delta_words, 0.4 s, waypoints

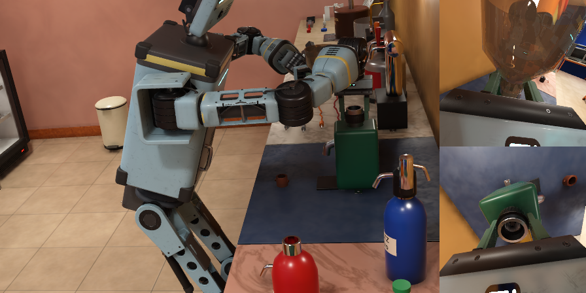R 327 659 1716, -1 100 1, -96 -1 26, 59. L 268 583 1889, 31 0 -95, -95 -2 -31, 44. Base. Camera 889, -5 38 92, 99 13 0

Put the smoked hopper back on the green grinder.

R near 1 cw 2 tipleft 1 open 19 L near 1 close 5 B500500500
